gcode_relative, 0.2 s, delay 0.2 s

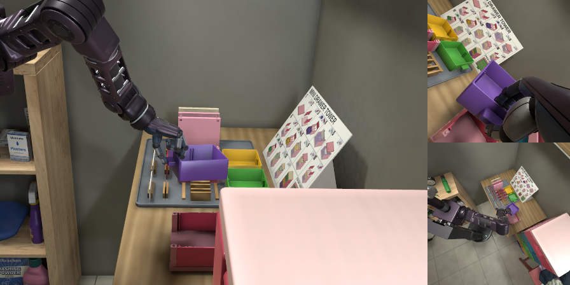R 294 -455 1011, 4 -19 -98, 84 -52 13, 17, tips 12 22 104, 20 51 105, 5 51 105, -9 35 48, -18 34 43. Base. Camera -418 -1182 1525, 70 58 -42, 66 -75 5

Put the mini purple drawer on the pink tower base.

G91 G1 X-7.7 Y-5.6 Z-51.2 A0.9 B-1.1 C-1.5 S1.7
